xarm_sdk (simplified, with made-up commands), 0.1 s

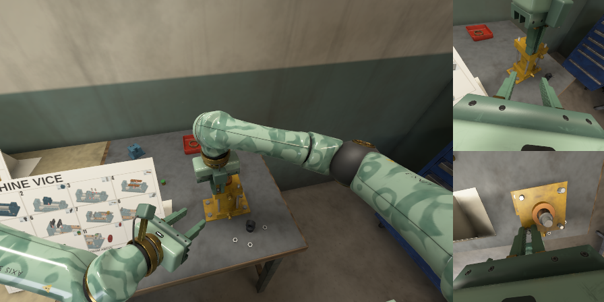R 450 -66 163, -1 -1 -100, 7 -100 1, 12. L 368 16 173, 62 -62 -48, -71 -71 0, 48. Base. Head -13 44. Camera 127 -18 621, 71 -16 -69, -22 -98 0
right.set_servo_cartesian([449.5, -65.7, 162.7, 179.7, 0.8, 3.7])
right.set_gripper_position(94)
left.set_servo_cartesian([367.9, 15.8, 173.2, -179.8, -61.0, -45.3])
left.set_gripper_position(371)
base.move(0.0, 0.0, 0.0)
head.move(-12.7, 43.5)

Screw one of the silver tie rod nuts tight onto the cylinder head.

right.set_servo_cartesian([450.2, -65.8, 163.4, 179.2, 0.3, -24.8])
right.set_gripper_position(56)
left.set_servo_cartesian([368.0, 15.7, 173.0, -179.9, -61.0, -45.3])
base.move(0.1, 0.0, 0.0)
